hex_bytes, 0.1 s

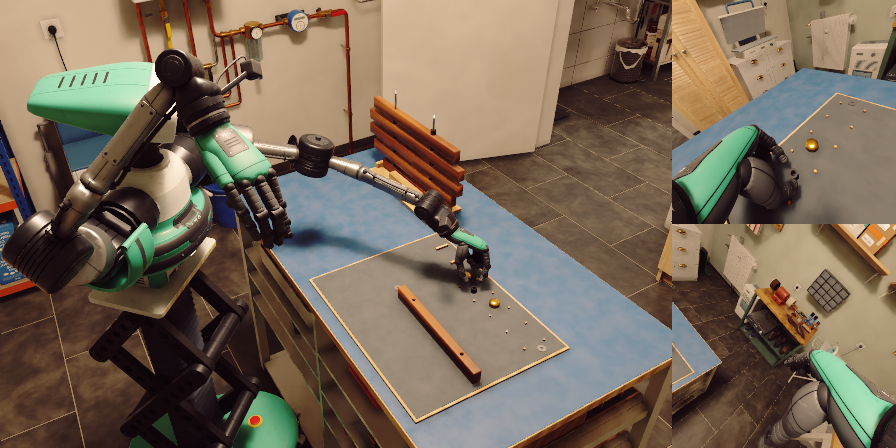R -136 502 724, 0 100 0, 70 0 -71, 96, tips 15 -12 123, 21 106 124, 4 106 125, -13 107 122, -28 104 102. L 302 1049 1201, 3 93 -37, -100 1 -6, 13, tips 15 -27 124, 15 -67 126, 6 -44 74, -10 -41 66, -22 -39 60. Base. Camera 1096, -3 58 81, 100 5 0

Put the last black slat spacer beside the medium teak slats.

8008008008008008000008008008008008008008008008008008008008008008007E57FC84A800800800DB5800800800800800800800800800800800800800800800800800800
